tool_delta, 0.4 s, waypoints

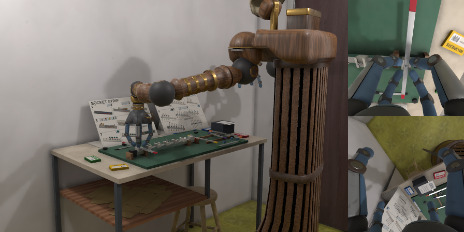R 516 254 2756, 0 100 0, -54 0 -84, 195, tips 0 -110 179, 109 0 179, 0 109 179, -109 0 179. L -183 484 1944, 0 100 0, 1 0 -100, 31, tips 0 25 179, 25 0 179, 0 -25 179, -25 0 179. Base. Camera 573, 0 17 98, 100 0 0

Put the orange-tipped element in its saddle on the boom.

R500500500500500500500 L532471457500500500480t500493497i490500495m500510495r510500495 B500500500
